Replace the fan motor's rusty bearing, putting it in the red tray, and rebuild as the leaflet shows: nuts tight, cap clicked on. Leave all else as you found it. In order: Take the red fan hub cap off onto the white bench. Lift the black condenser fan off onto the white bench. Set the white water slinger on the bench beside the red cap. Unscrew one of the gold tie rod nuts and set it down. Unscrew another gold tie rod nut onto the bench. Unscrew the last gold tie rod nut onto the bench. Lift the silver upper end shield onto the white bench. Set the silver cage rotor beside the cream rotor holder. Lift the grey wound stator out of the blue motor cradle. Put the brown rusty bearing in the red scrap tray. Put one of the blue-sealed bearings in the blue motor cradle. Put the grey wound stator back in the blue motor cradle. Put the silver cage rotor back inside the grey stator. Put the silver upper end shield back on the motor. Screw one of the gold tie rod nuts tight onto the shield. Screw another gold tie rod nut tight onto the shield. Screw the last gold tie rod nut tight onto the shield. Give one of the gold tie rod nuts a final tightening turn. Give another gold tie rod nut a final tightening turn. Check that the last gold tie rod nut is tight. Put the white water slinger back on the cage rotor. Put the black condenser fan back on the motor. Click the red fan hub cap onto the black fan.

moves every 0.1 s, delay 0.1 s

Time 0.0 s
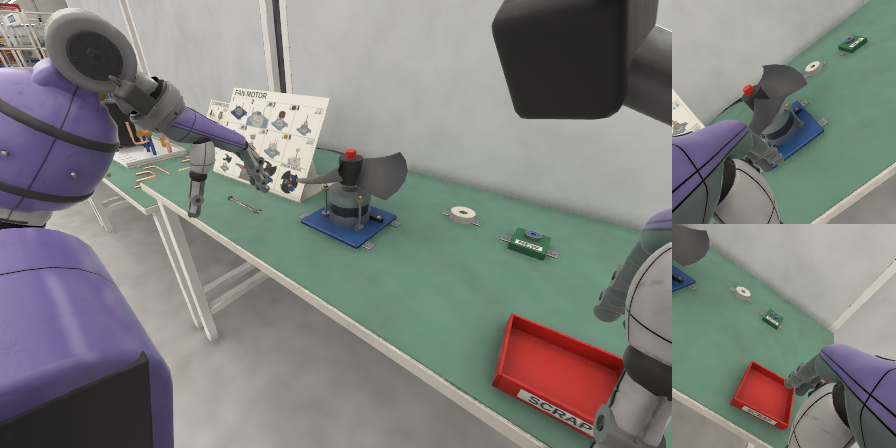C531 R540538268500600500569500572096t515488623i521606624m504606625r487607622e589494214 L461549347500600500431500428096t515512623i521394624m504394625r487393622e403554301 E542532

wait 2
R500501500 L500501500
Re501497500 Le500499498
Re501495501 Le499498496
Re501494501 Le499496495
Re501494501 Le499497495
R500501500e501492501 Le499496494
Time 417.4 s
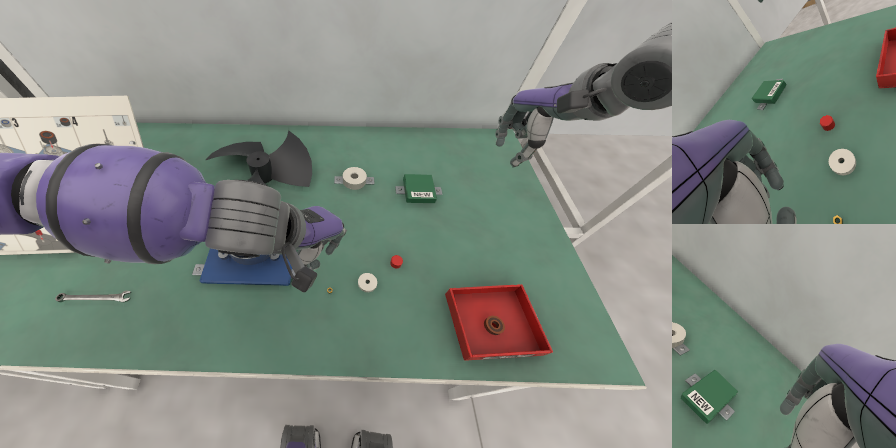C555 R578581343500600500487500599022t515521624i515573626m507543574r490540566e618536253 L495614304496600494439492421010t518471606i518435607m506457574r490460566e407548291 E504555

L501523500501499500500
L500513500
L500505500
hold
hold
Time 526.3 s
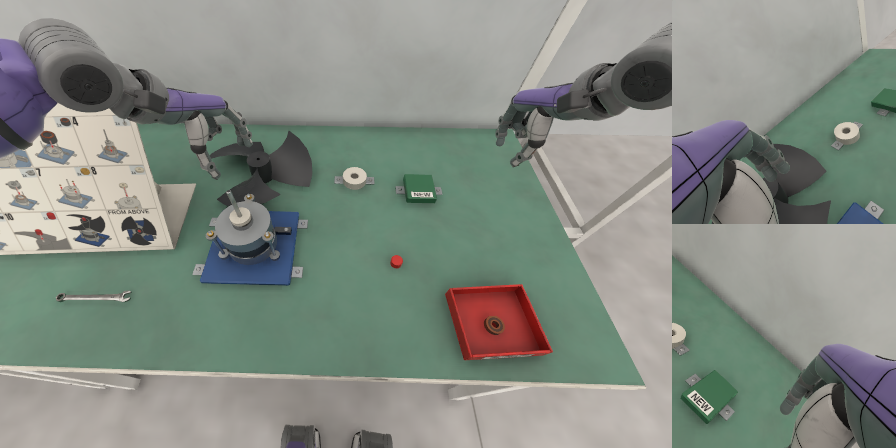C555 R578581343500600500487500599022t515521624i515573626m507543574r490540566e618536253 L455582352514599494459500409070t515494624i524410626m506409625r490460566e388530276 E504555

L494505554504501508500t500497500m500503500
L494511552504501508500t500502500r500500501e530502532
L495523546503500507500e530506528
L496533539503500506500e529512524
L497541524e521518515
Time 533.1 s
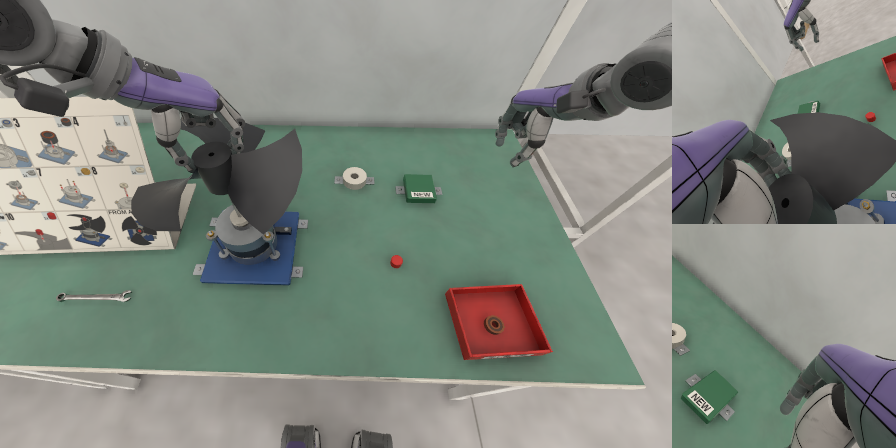C555 R578581343500600500487500599022t515521624i515573626m507543574r490540566e618536253 L457568326500600501415500447046t515485624i524423625m507423625r490458556e381525265 E504555

hold
hold
L500505501
L500509502499501500500
L500510502
L501508501t502479496m499511497r500499500
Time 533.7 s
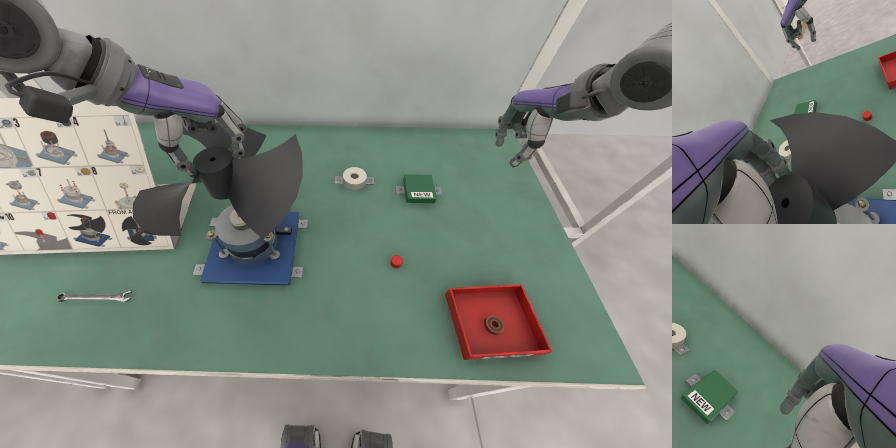C555 R578581343500600500487500599022t515521624i515573626m507543574r490540566e618536253 L457571326500600499415500447046t515485624i524423625m507423625r490458556e381526265 E504555

L500505500
hold
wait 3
L500500500
L500501500
L500503500
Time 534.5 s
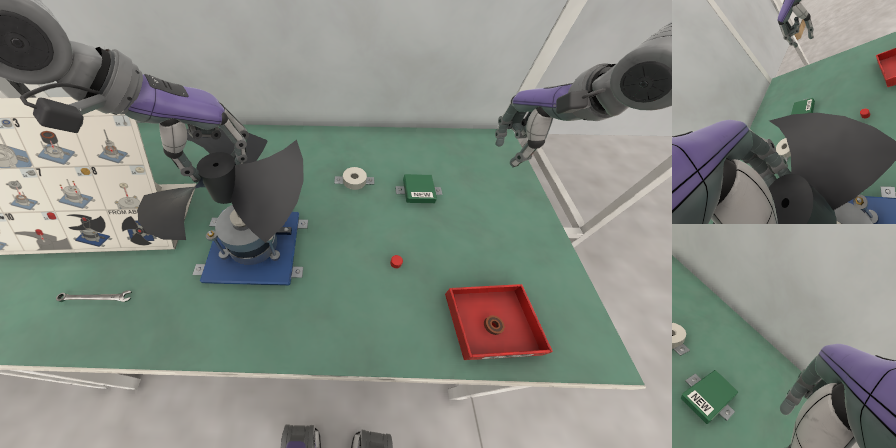C555 R578581343500600500487500599022t515521624i515573626m507543574r490540566e618536253 L457573326500600500415500447046t515485624i524423625m506423625r490457556e381526265 E504555

L500503500
L500503500
hold
L500501500
hold
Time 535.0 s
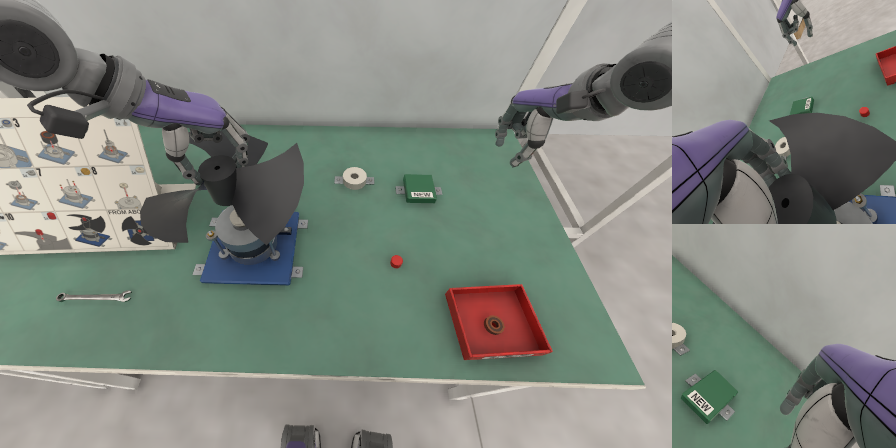C555 R578581343500600500487500599022t515521624i515573626m507543574r490540566e618536253 L457574326500600500415500447046t515485624i524423625m506423625r490457556e381526265 E504555

hold
hold
L500505500
L500511500
L500517500
L500520500
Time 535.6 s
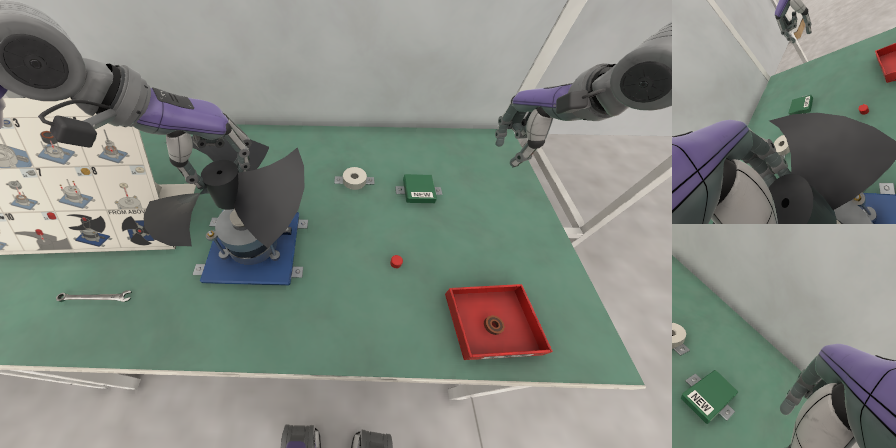C555 R578581343500600500487500599022t515521624i515573626m507543574r490540566e618536253 L457580327500600500415500447046t515485624i524423625m506423625r490457556e381528265 E504555

L500521500
L501520500
L501516499
L500511499
L500505500
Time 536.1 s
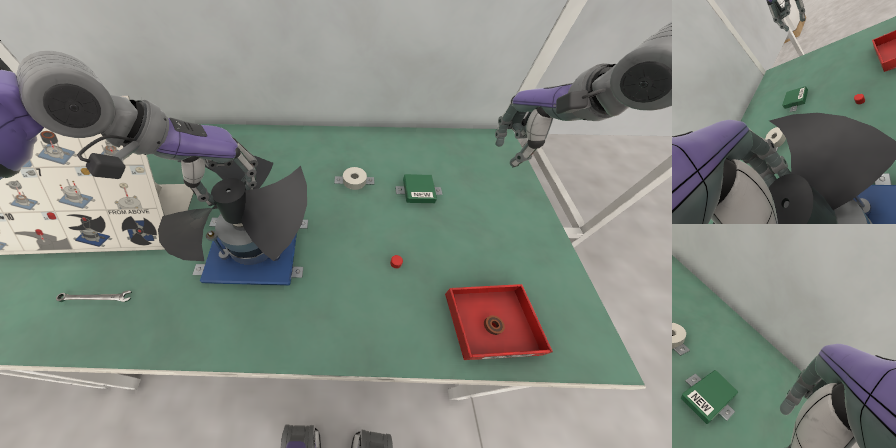C555 R578581343500600500487500599022t515521624i515573626m507543574r490540566e618536253 L457588326500600499415500447046t515485624i524423625m506423625r490457556e381530266 E504555

L500502500
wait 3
L500500500
hold
L500502500
L500504500
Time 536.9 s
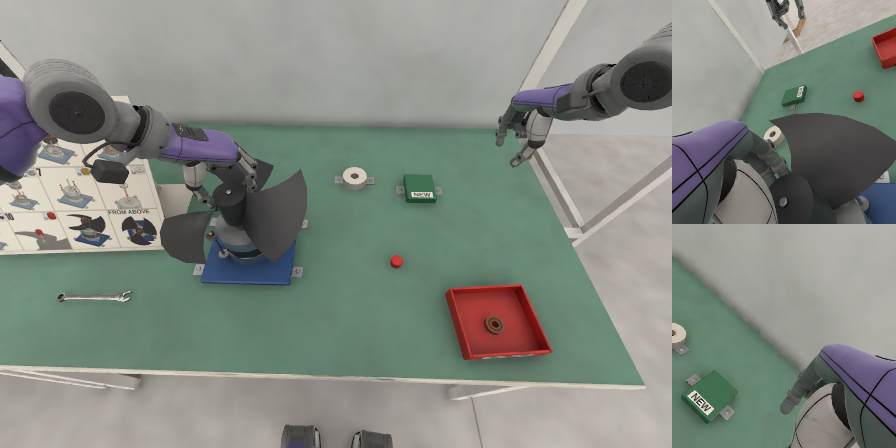C555 R578581343500600500487500599022t515521624i515573626m507543574r490540566e618536253 L457589326500600500415500447046t515485624i524423625m506423625r490457556e381531266 E504555

L500505500
L500504500
hold
L500499500
hold
hold
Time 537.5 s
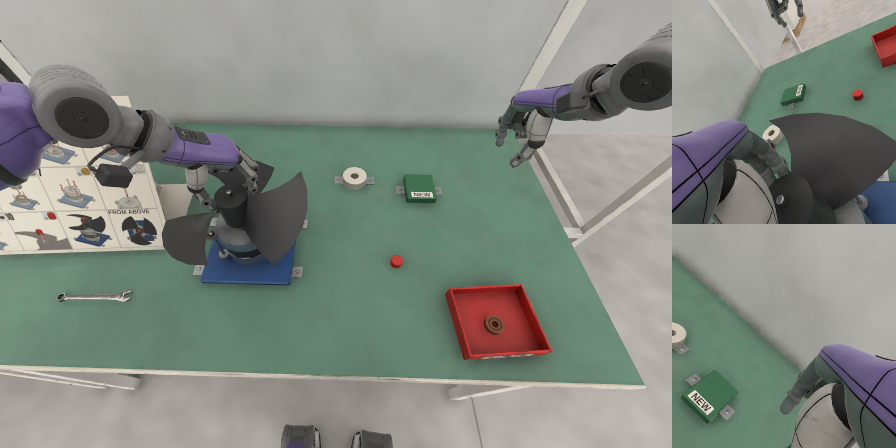C555 R578581343500600500487500599022t515521624i515573626m507543574r490540566e618536253 L457590327500600499415500447046t515485624i524423625m506424625r490457556e382531266 E504555

hold
hold
L500500500
Lt500485498i500508499m500507499
Lt500496500i500502500m500502500
Lt500501500i500499500m500499500
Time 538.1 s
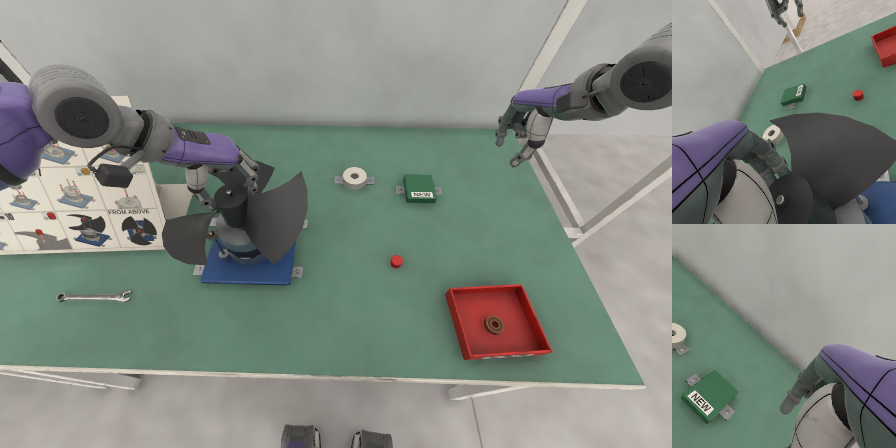C555 R578581343500600500487500599022t515521624i515573626m507543574r490540566e618536253 L457590327500600500415500447047t515486624i524423625m506423625r490457556e382531266 E504555

Lt500501500i500499500m500499500
Lt500501500i500498500m500498500
Lt500502500i500498500m500498500
Lt500505500i500494500m500495500r500501502
Lt500504500i500495500m500495500r500502506
Lt500502500r500503507
Lr500502506
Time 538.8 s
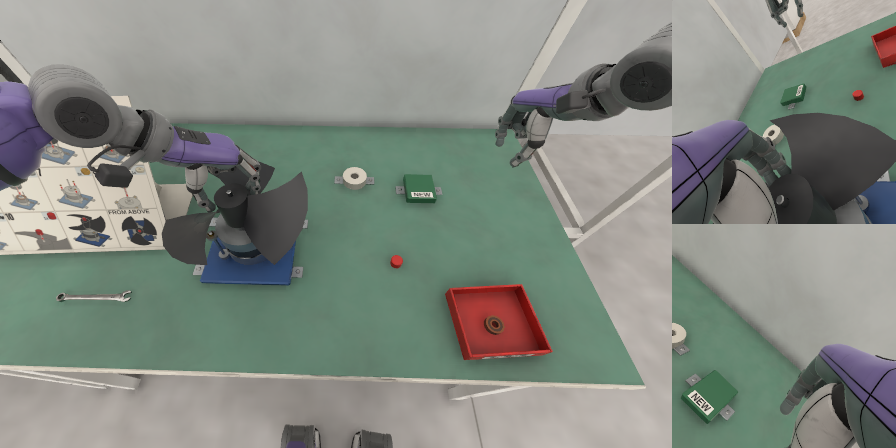C555 R578581343500600500487500599022t515521624i515573626m507543574r490540566e618536253 L457590327500600500415500447060t515491624i524416625m506416625r490459561e382531266 E504555

L500499500r500501504
L500496500
L500491500
L500487500r500500501
L500485500
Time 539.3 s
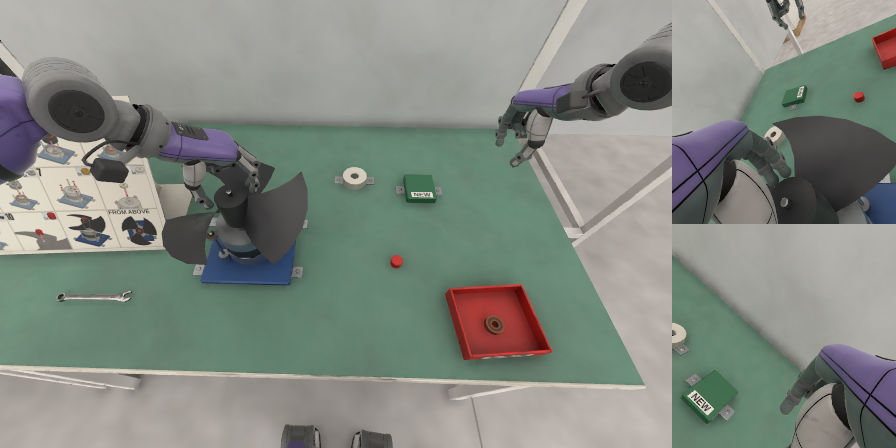C555 R578581343500600500487500599022t515521624i515573626m507543574r490540566e618536253 L457586327500600500415500447060t515491624i524416625m506416625r490460566e381530266 E504555

L500487500
L500490500
hold
hold
hold
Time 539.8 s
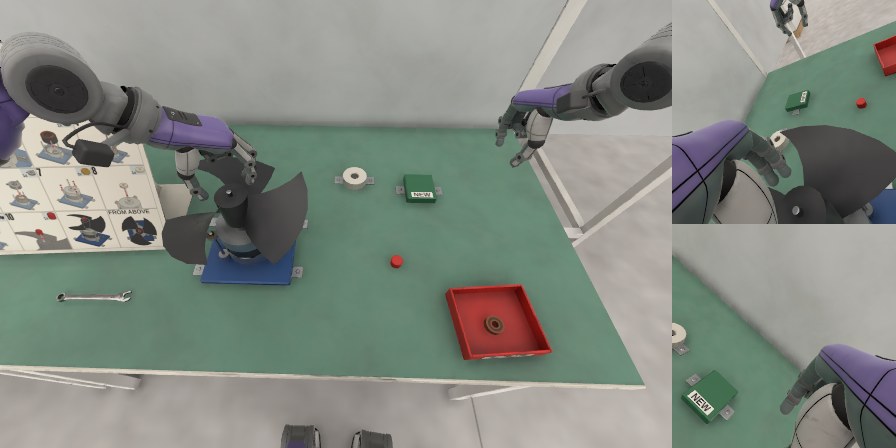C555 R578581343500600500487500599022t515521624i515573626m507543574r490540566e618536253 L457583327500600500415500447060t515491624i524416625m506416625r490460566e381529266 E504555

L508499499500499500500t500497500i500503500m500503500
L517498498500497500500t500491500i500505500m500505500
L529498497501496500500t500490500i500505500m500505500
L540500496501494500500t500496500i500505500m500505500
L551500494500493500500t500497500i500505500m500505500
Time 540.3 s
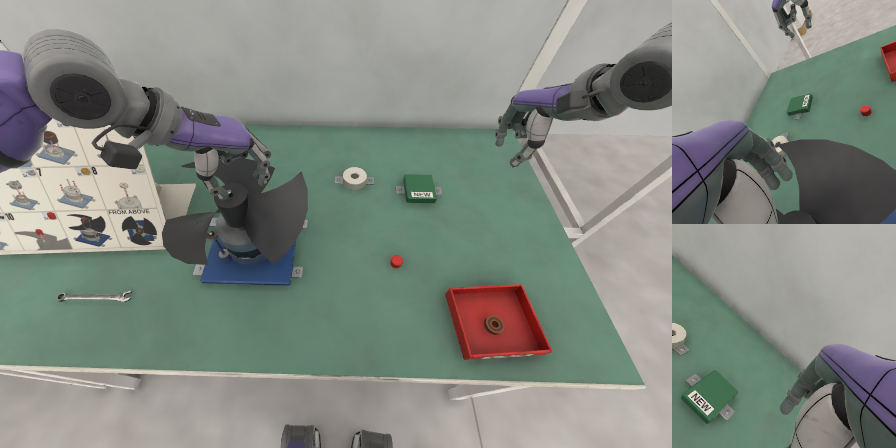C555 R578581343500600500487500599022t515521624i515573626m507543574r490540566e618536253 L471582325500600500419500441045t515483625i524423625m506423625r490460566e385530272 E504555

L555500494500492500500t500499500i500501500m500501500e529504540
L557500494500492499500t501491499i500503500m500503499r500500499e534504541
L558500493500492499500t500499500i500501500m500501500r500499500e541506542
L558500493500492500500t500494499i500505499m500505499r500500499e547508541
L557502493500492500500t500503500i500501500m500501500r500500501e552508538
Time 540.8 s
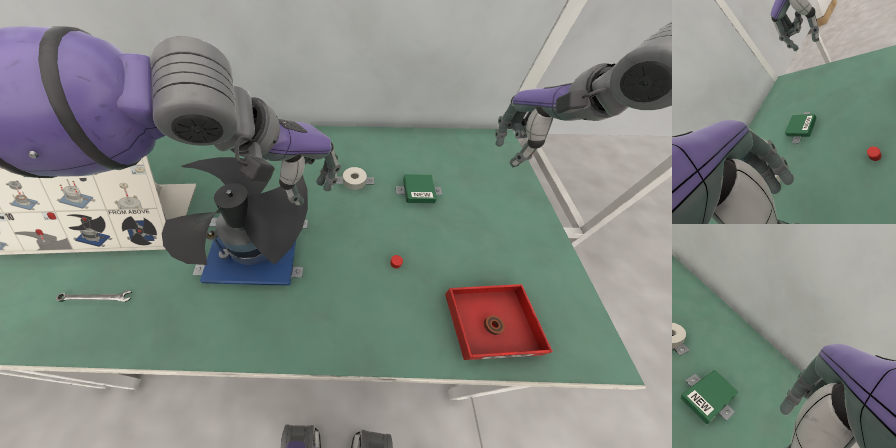C555 R578581343500600500487500599022t515521624i515573626m507543574r490540566e618536253 L500582321500600500428499431034t515477624i524427625m506427625r490460565e405533293 E504555

L557506494501492500500e555510533
L556514494501492500500e557515527
L549526494501493499500e552521518
L541538494500494499500e544527510
L528548496500496500500e532531502
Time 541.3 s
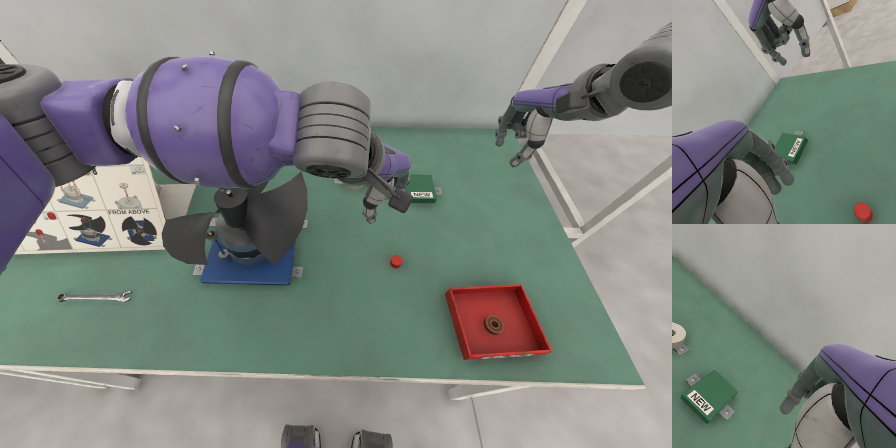C555 R578581343500600500487500599022t515521624i515573626m507543574r490540566e618536253 L526595317500600500437500422039t515480624i524426625m506426625r490460566e432542305 E504555

L517552499500498500500e520531495
L508552499e510530492
L502547499e504526492
L498534500e500518493
L498521500e500511495
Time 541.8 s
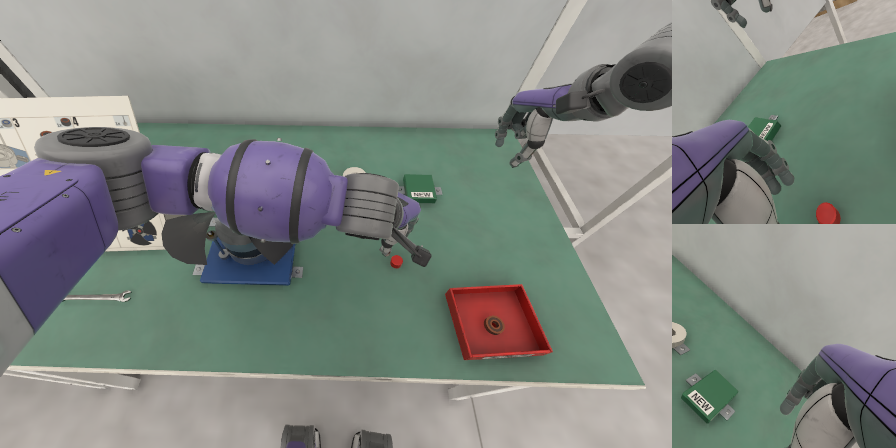C555 R578581343500600500487500599022t515521624i515573626m507543574r490540566e618536253 L529617317500600500438500421039t515480624i524426625m506426625r490460566e439556302 E504555

L499510500
hold
hold
hold
L504504497500499500500
L509508493
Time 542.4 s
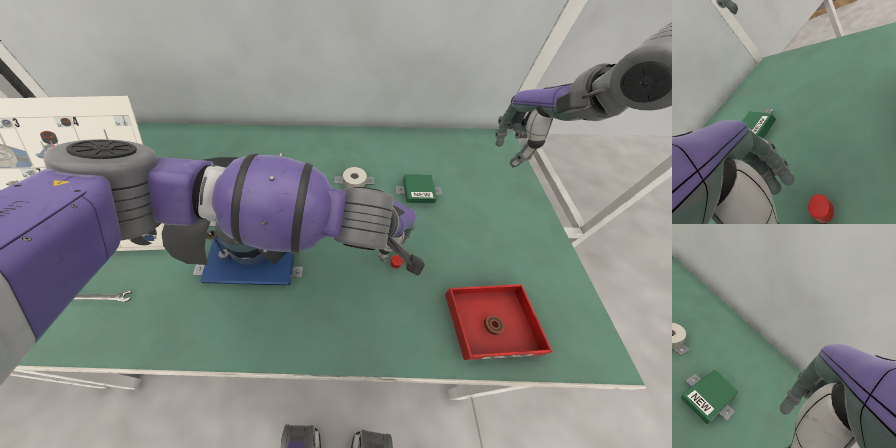C555 R578581343500600500487500599022t515521624i515573626m507543574r490540566e618536253 L530620316500600500439500421039t515480624i524426625m506426625r490460566e439557301 E504555

L510513492
L508515494
L504514497
L502511499
L500508500
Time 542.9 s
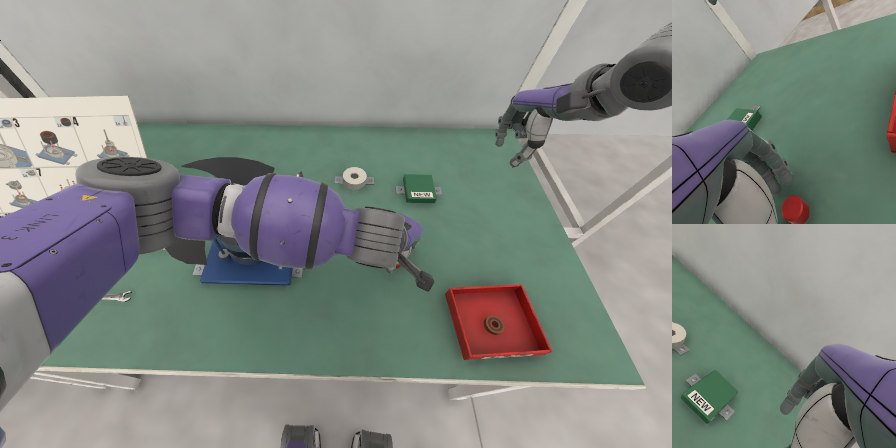C555 R578581343500600500487500599022t515521624i515573626m507543574r490540566e618536253 L533626314500600500439500421039t515480624i524426625m506426625r490460566e443562299 E504555

L500506500
L500503500
hold
hold
Lt500495500i500506500m500505500
Lt500489500i500511500m500510500
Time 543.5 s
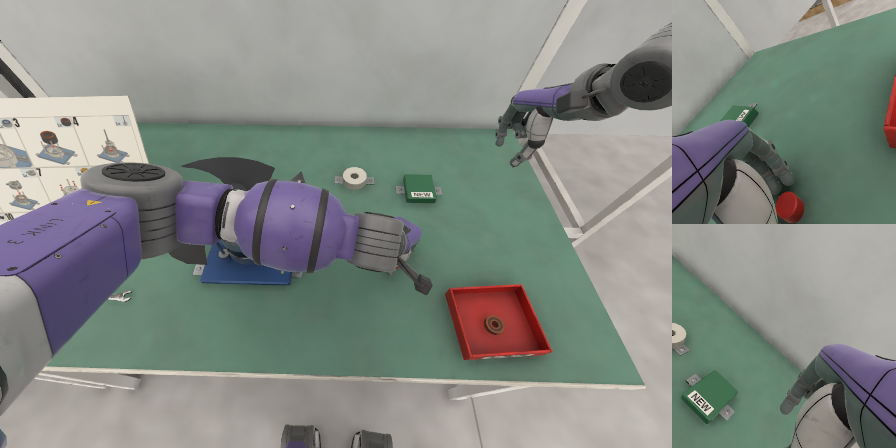C555 R578581343500600500487500599022t515521624i515573626m507543574r490540566e618536253 L533628314500600500439500421033t515478624i524430625m506429625r490460566e443563299 E504555

Lt500489500i500511500m500511500
Lt500497500i500506500m500504500
Lt499500500i500503500m500503500
Lt500496499i499502499m500501499r500500499
Lt501490497i499504498m500504498r500500497
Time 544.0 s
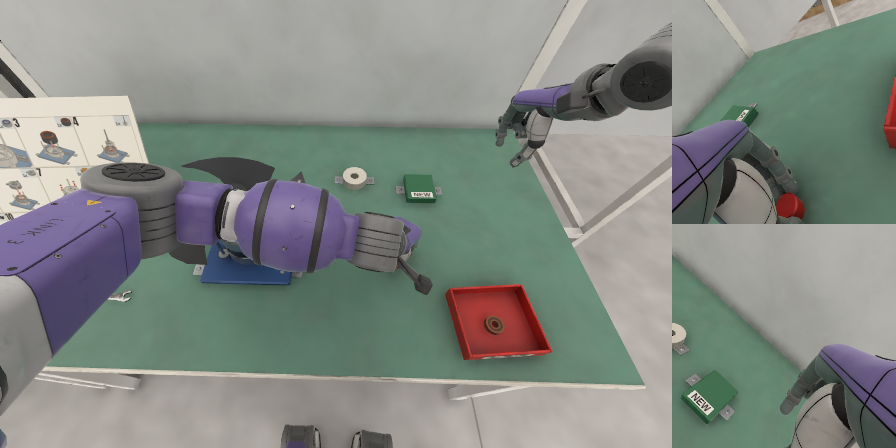C555 R578581343500600500487500599022t515521624i515573626m507543574r490540566e618536253 L533627314500600500439500421019t515472624i524438626m506437625r490460566e443563299 E504555

Lt502488496i499504498m500504498
Lt501492498i500503499m500503499r500500497
Li499505499m500504499r500500497
Lr500500497
Lr500500497
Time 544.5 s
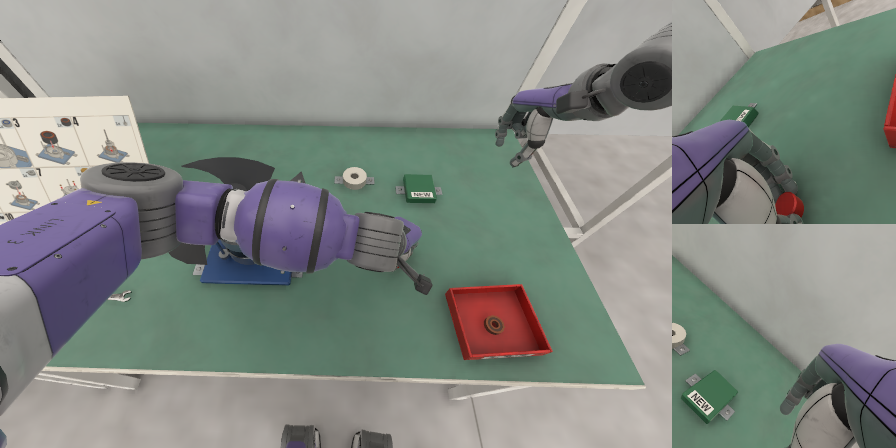C555 R578581343500600500487500599022t515521624i515573626m507543574r490540566e618536253 L533627314500600500439500421017t515470624i523438625m507437625r490460561e443563299 E504555

hold
L500498500t501491498i500504499r500499497
L500495500
L500490500e499493504
L500487500r500499498e499491505
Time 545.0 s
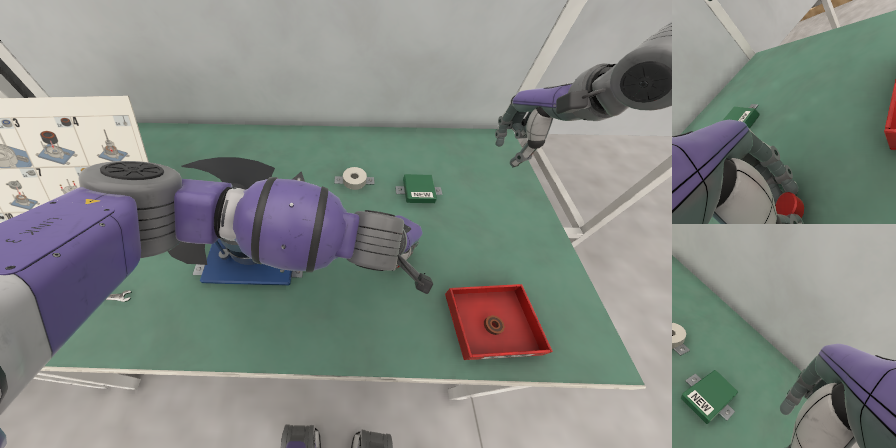C555 R578581343500600500487500599022t515521624i515573626m507543574r490540566e618536253 L533625314500600500439500421017t515470624i524438625m507437625r490459557e443562299 E504555

L500480500e498488506
L500469500e498484507
L500458500e497479509
L500449500e498474510
L498445501t501491497m499505498r500499500e497470510
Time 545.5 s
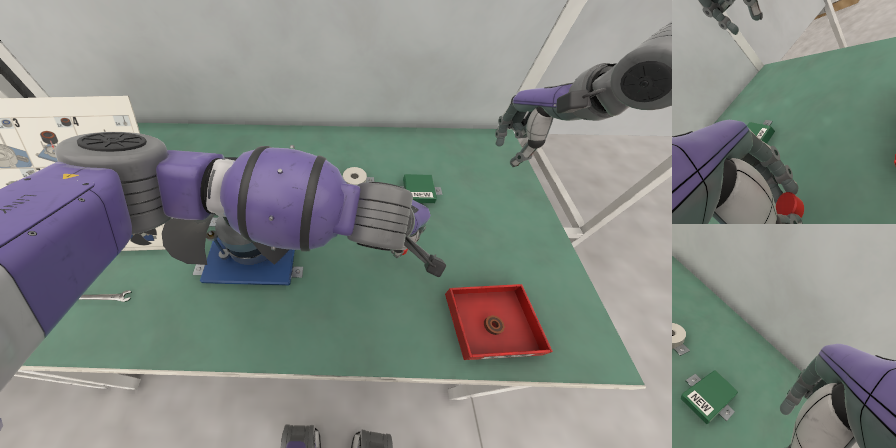C555 R578581343500600500487500599022t515521624i515573626m507543574r490540566e618536253 L533605314500600500439500421017t515470624i524438625m507437625r490458556e442553303 E504555

L494442502500501500500t501489497i499506498e493467509
L484447503t501488497m500506498e484469506
L472453504500502500500e472471501
L460464507500503501500t501487497i498507498m500507498
L452477509500503500500
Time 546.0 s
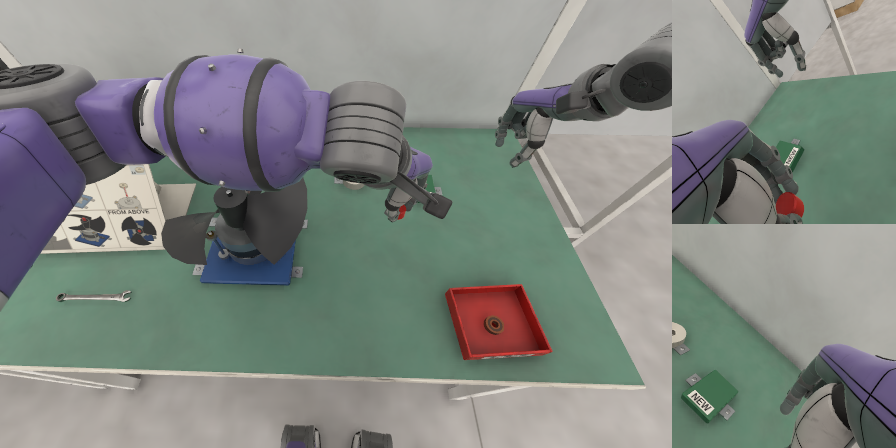C555 R578581343500600500487500599022t515521624i515573626m507543574r490540566e618536253 L522582316500600501437501423016t515469624i524439625m506437625r490457556e430538305 E504555

L446488510499503500500
L443496510499503500500
L442499510500504501500e445492467
L443501510500504501500e449491463
L443500510500503500500e454491460
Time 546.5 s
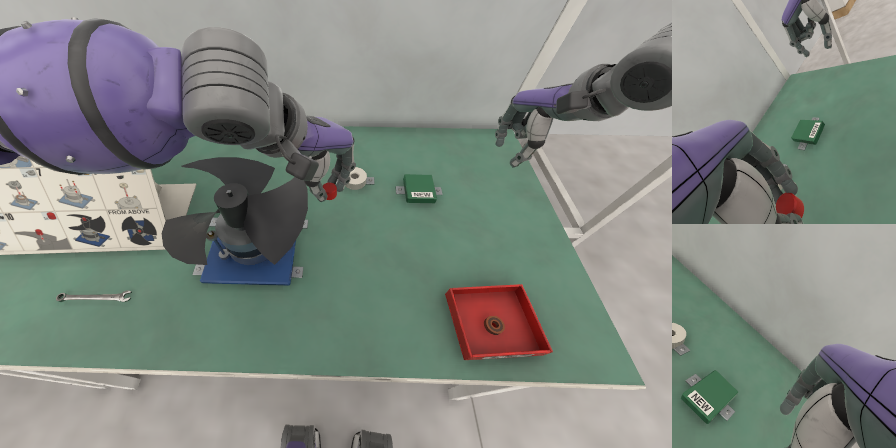C555 R578581343500600500487500599022t515521624i515573626m507543574r490540566e618536253 L490579322500600501431500427016t515470624i523439625m506438625r490457556e401534290 E504555

L444500509499503500500e460492459
L444501510499503500500e466493459
L442499511500504500500e470492458
L446500509
L452500508500503500500
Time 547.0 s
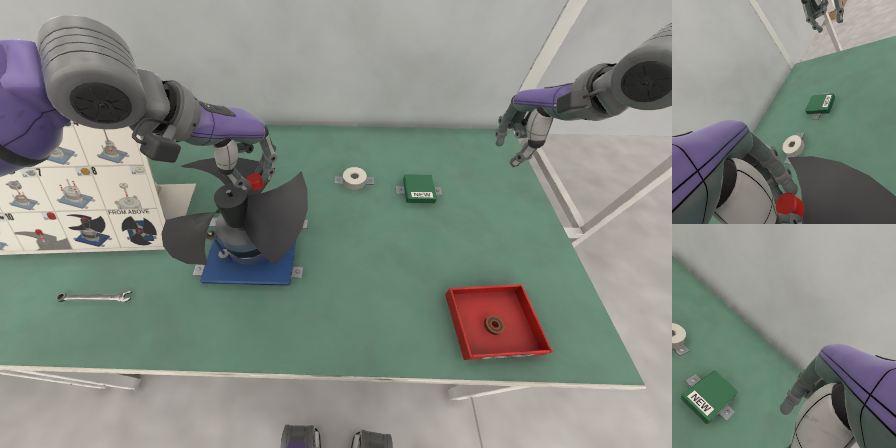C555 R578581343500600500487500599022t515521624i515573626m507543574r490540566e618536253 L464579327501600500428501431016t515470624i523439625m506438625r490457556e383530269 E504555

L463500507
L475501505500502501500
L485501503
hold
hold
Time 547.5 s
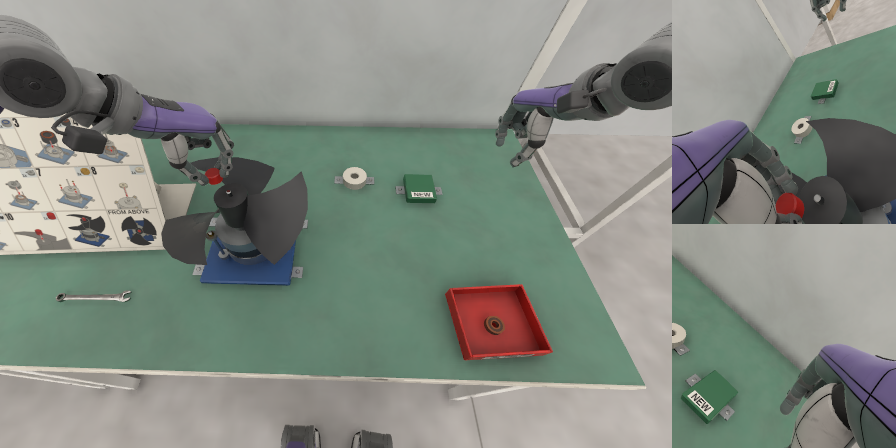C555 R578581343500600500487500599022t515521624i515573626m507543574r490540566e618536253 L452579329500600500426500433016t515470624i523439625m506438625r490457556e380529262 E504555

hold
L506500496
L512501492
L513502491
L511504493
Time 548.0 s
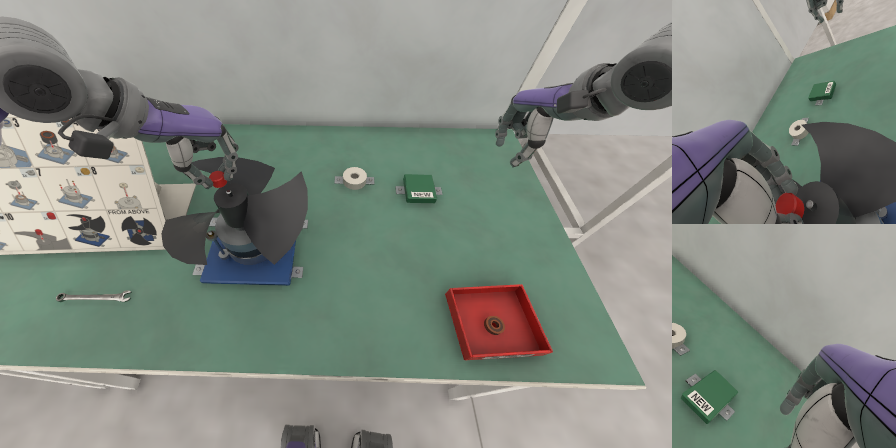C555 R578581343500600500487500599022t515521624i515573626m507543574r490540566e618536253 L455579327500600500426500433016t515470624i523439625m506438625r490457556e380529263 E504555

L506506496
L502507498
L500505500
L500502500
Lt500487496i499506498
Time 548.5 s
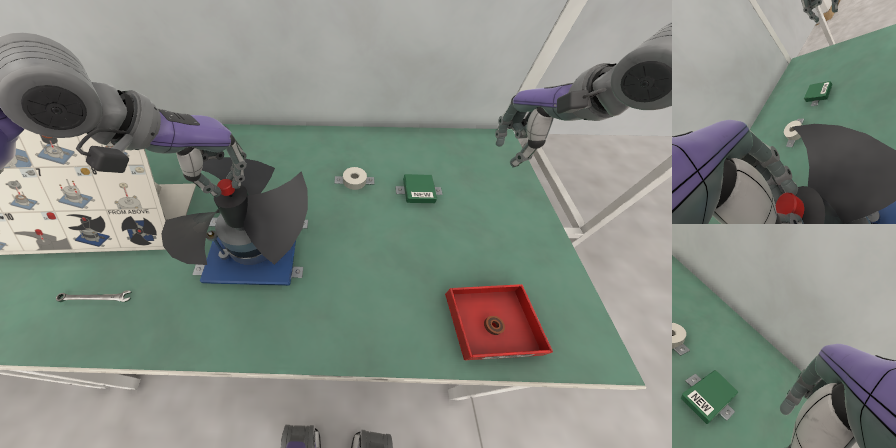C555 R578581343500600500487500599022t515521624i515573626m507543574r490540566e618536253 L457582326500600500426500433016t515470624i523439625m506438625r490457556e380530264 E504555

hold
Lt501484495i499508498m500508496
L500501500t503474490i498512496m499513494r500500501
L500502500t503471488i498514495m499514493
L500503500t503470488i498515495m499515493
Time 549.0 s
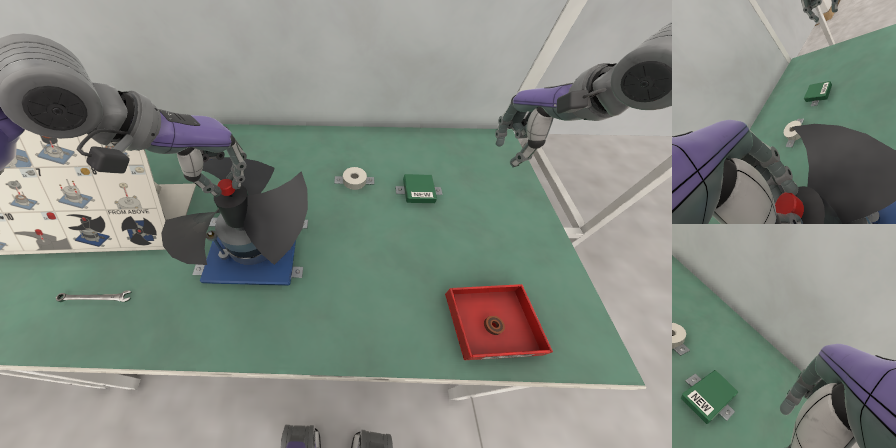C555 R578581343500600500487500599022t515521624i515573626m507543574r490540566e618536253 L457582326500600500426500433015t515468624i524439625m506438625r490457556e380530264 E504555

L500503500t503471488r500500499
L500503500
L500503500
L500504500
L500504500
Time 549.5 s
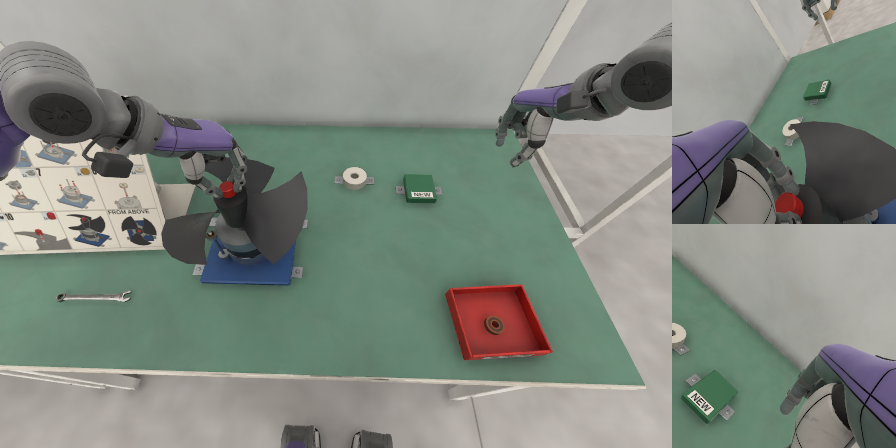C555 R578581343500600500487500599022t515521624i515573626m507543574r490540566e618536253 L457584326500600500426500433014t514468624i525440625m505438625r490457555e380530264 E504555

L500504500
L500503500
hold
L500500500
hold
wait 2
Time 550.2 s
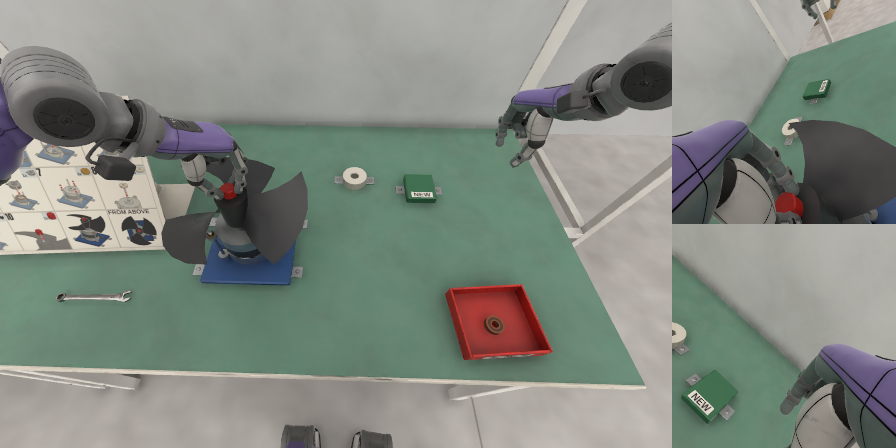C555 R578581343500600500487500599022t515521624i515573626m507543574r490540566e618536253 L457584326500600500426500433014t514468624i525440625m505438625r490457555e380531264 E504555

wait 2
L500502500
L500503500
L500505500
hold
L499505500
L499505500
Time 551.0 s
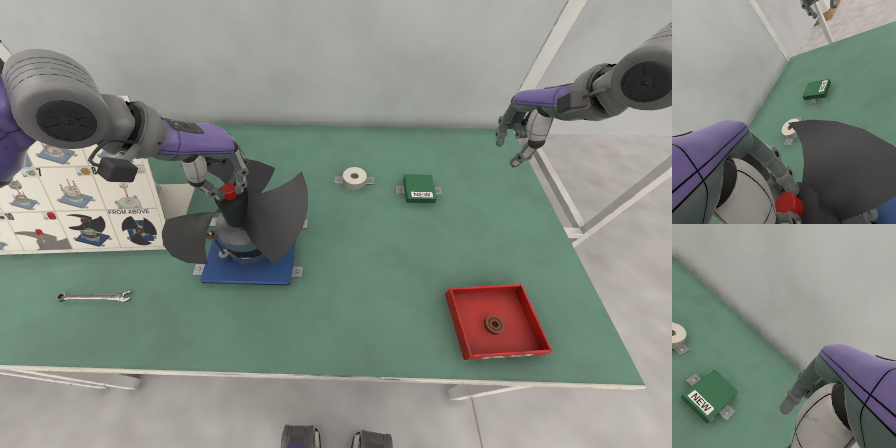C555 R578581343500600500487500599022t515521624i515573626m507543574r490540566e618536253 L457585326500600501426501433014t514468624i525440625m505438625r490457555e380531264 E504555

L499505500t505471488i497515494
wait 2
L500500501500500500500t502485495i498507497m500508497
Lt499500500i499500500m500500501
Lt500501500i500499500m500499500
Lt500501500i500498500m500498500
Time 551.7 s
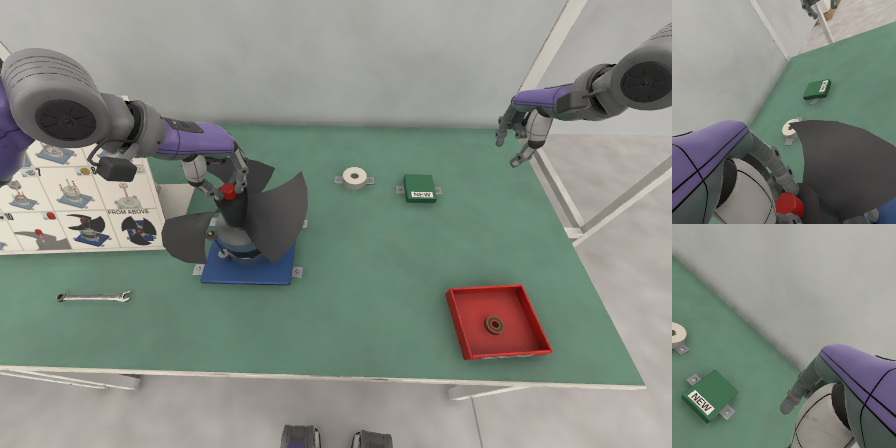C555 R578581343500600500487500599022t515521624i515573626m507543574r490540566e618536253 L457585326500600501426501433018t514471624i525438625m505437625r490457555e380531264 E504555

Lt500501500i500498500m500498500
Lt500502500i500497500m500497500
Lt500504500i500494500m500495500r500502504
L500500500t501504500m501497500r500501505
Lt501502500i499497500r500501506
Lr500501506
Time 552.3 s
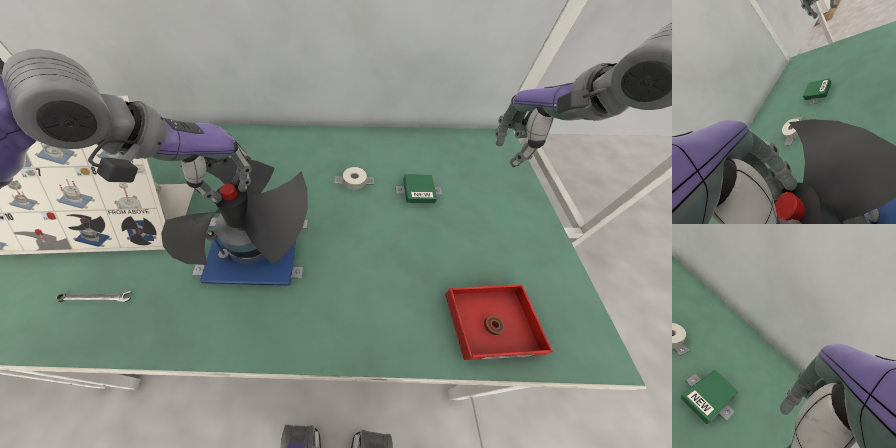C555 R578581343500600500487500599022t515521624i515573626m507543574r490540566e618536253 L457585326500600501426501433029t515475624i524432625m506432625r490459562e380531264 E504555

L500499500r500501505
L500498499r500501503
L499493499499500500500
L499488500
L500486500
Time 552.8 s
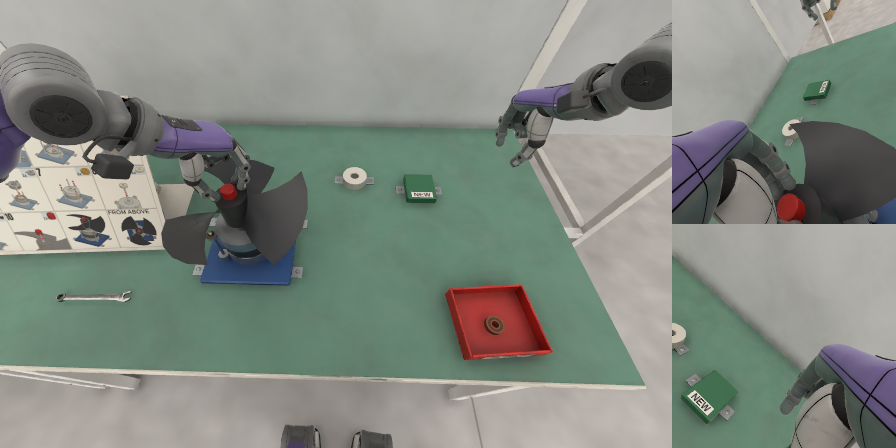C555 R578581343500600500487500599022t515521624i515573626m507543574r490540566e618536253 L457581326500600500426500433029t515475624i524432625m506432625r490460566e380530263 E504555

L501488500
L500493500
L500497500
hold
L500500500
hold
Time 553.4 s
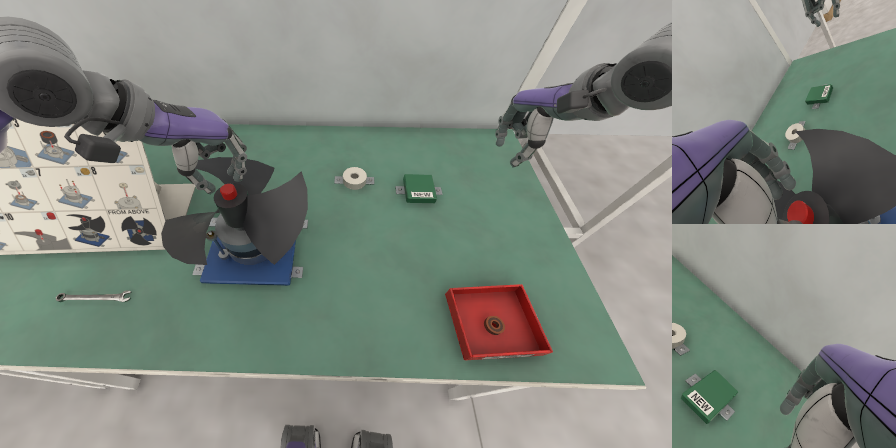C555 R578581343500600500487500599022t515521624i515573626m507543574r490540566e618536253 L457579326500600500426500433029t515475624i524432625m506432625r490460566e380529263 E504555

L497498499500499500500t500506500i500494500m500494500
L491495496500498500500t500511500i500488500m500488500
L481491491500496500500t500516500i500484500m500484500
L471486487500493500500t500516500i500484500m500484500
L463482483500491500500m500489500
L458479480500489500500t500506500
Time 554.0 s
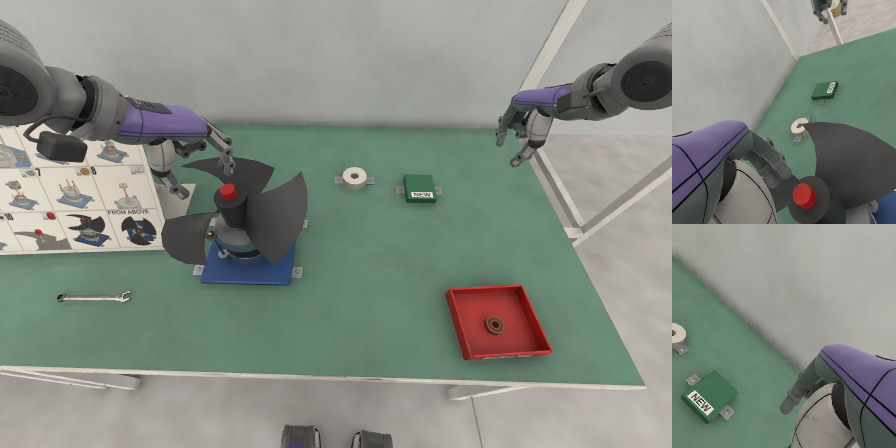C555 R578581343500600500487500599022t515521624i515573626m507543574r490540566e618536253 L448574322500600500431500427066t515494624i524412626m506412625r490460566e376526251 E504555

L458479480500489500500
L462481482500491500500
L470485486499493500500
L479489491499495500500
L488494495499497501500
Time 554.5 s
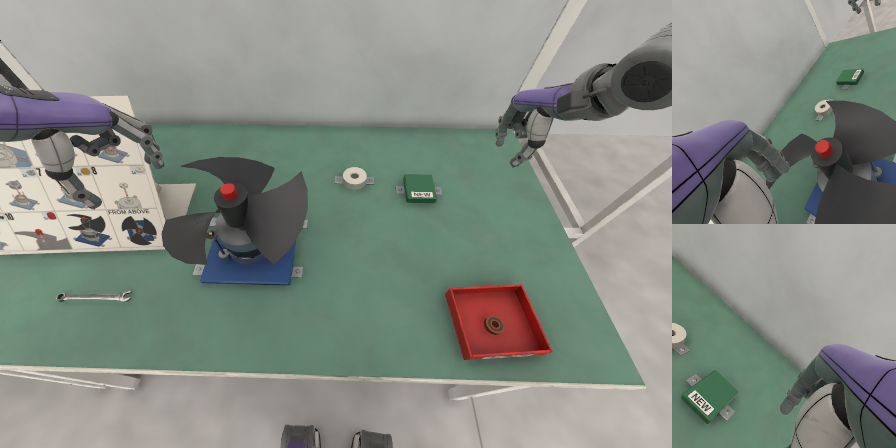C555 R578581343500600500487500599022t515521624i515573626m507543574r490540566e618536253 L428564313501600500445501417073t515497624i524410625m506409625r490460566e373522231 E504555

L495498498
L499500500500499500500
hold
hold
hold
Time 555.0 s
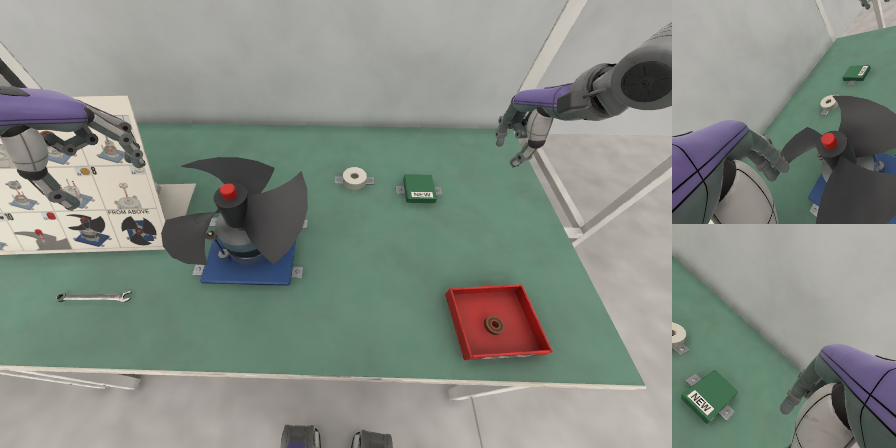C555 R578581343500600500487500599022t515521624i515573626m507543574r490540566e618536253 L426564312500600500446500416073t515497624i524410625m506409625r490460566e373522230 E504555

hold
hold
hold
hold
hold
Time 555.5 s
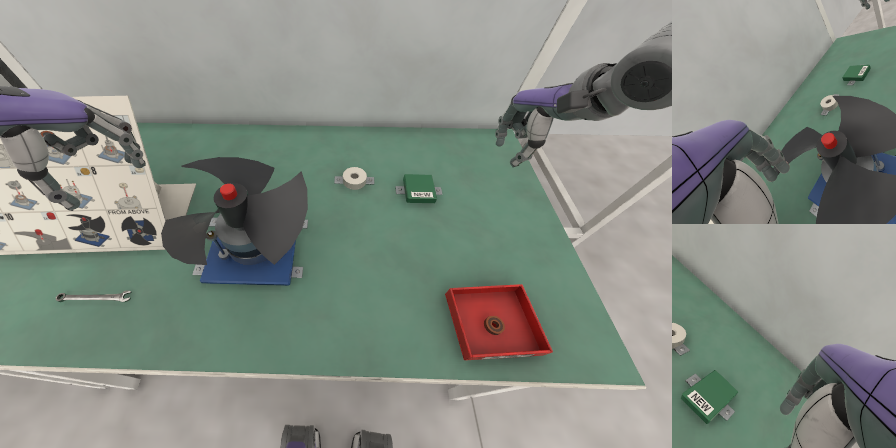C555 R578581343500600500487500599022t515521624i515573626m507543574r490540566e618536253 L426564312500600500446500416073t515497624i524410625m506409625r490460566e373522230 E504555

hold
hold
hold
hold
hold
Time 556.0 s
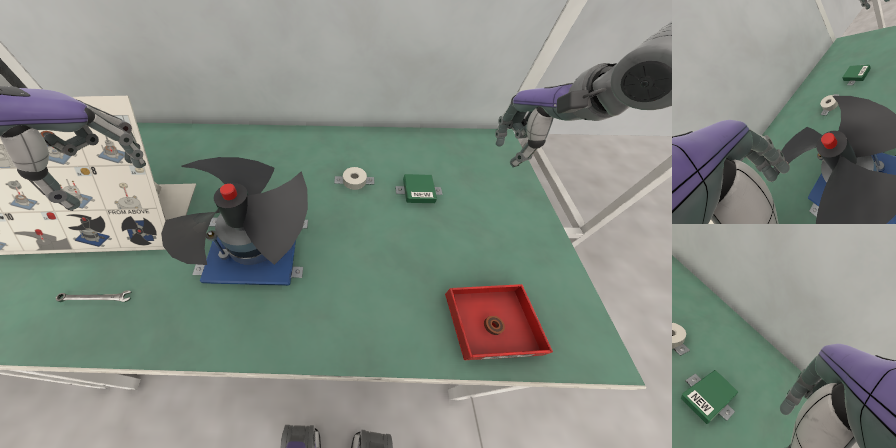C555 R578581343500600500487500599022t515521624i515573626m507543574r490540566e618536253 L426564312500600500446500416073t515497624i524410625m506409625r490460566e373522230 E504555

done
